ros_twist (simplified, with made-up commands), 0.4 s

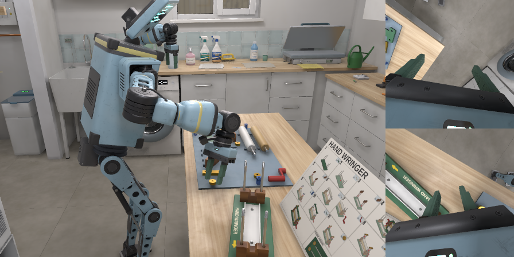R 142 -636 110, -33 -14 -93, -32 95 -3, 43. L 388 304 335, 0 1 -100, 0 100 1, 110. Base. Camera -334 -1443 689, 41 83 -38, 89 -45 -1

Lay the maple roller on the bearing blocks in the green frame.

right_twist: {linear: {x: 0.218, y: 0.172, z: -0.006}, angular: {x: 0.00, y: 0.13, z: 0.70}}
right_gripper: {position: 0.044}
left_twist: {linear: {x: 0.000, y: 0.000, z: 0.000}, angular: {x: 0.00, y: 0.00, z: 0.00}}
left_gripper: {position: 0.110}
cmd_vel: {linear: {x: 0.000, y: 0.000}, angular: {z: 0.000}}
